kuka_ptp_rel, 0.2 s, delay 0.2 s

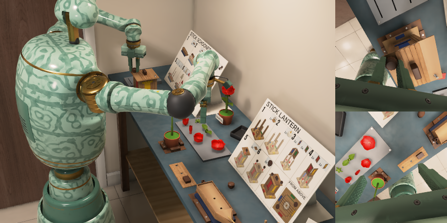R joints 117 61 -101 109 -117 113 -135, 460 -312 234, 0 0 -100, -58 -82 0, 110. L joints 118 60 -117 110 -112 92 -116, 460 312 152, 0 0 -100, 70 -71 0, 23. Torso joints 298. Base. Camera -393 -1575 1143, 41 75 -51, 88 -48 0

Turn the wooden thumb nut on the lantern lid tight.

R: PTP_REL {A1 -0.15, A2 0.08, A3 -0.02, A4 0.08, A5 -0.02, A6 -0.15, A7 0.08}
L: PTP_REL {A1 1.58, A2 -0.28, A3 -2.26, A4 0.22, A5 1.31, A6 -1.90, A7 -16.37}
L: GRIP(34.5)
SET_torso({t1 1.0})
